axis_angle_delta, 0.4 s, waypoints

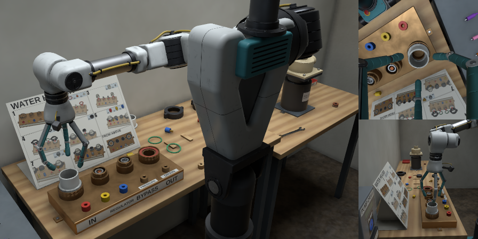R 457 215 164, 3 -1 -100, 86 51 2, 72, tips 0 -42 199, 36 21 199, -37 21 200. Base. Camera -439 560 787, 67 -58 -47, -65 -76 1

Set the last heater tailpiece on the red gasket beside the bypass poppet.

position: 0.5 -1.2 5.7; rotation: 0.15 -0.20 0.97 4.3; gripper: 7.2; thumb: 0.0 0.0 0.0; index: 0.1 0.0 0.0; middle: 0.0 0.0 0.0
base: 0.0 0.0 0.0
